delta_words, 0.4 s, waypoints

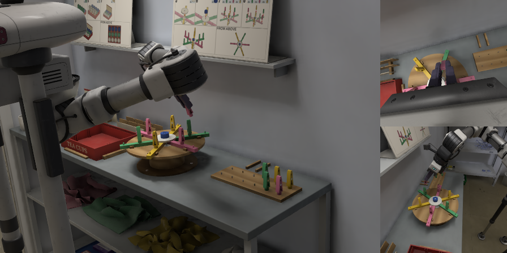R -43 432 1572, 41 83 38, 67 1 -75, 11. Base. Camera 642, -2 31 95, 100 7 0

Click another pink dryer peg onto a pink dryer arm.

R left 119 down 12 away 87 tipnear 9 ccw 1 tipleft 10 close 11 B500500500
